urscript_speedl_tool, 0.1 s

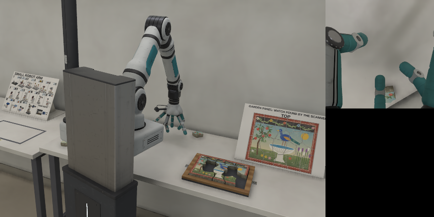R 90 669 1568, 0 100 -1, 60 1 80, 66, tips 0 -41 147, 111 -36 131, 24 33 147, -24 33 146, -112 -36 129. Base. Camera 746, 2 33 94, 100 -5 0

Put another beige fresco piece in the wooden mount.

speedl(in_tool([0.230, 0.062, 0.005, 0.00, 0.02, -0.73]), a=5)
rq_move(149)
set_thumb([0.000, 0.000, 0.000])
set_index([0.000, 0.000, 0.000])
set_middle([0.000, 0.000, 0.000])
set_ring([0.000, 0.000, 0.000])
set_little([0.000, 0.000, 0.000])
set_base([0.000, 0.000, 0.00])
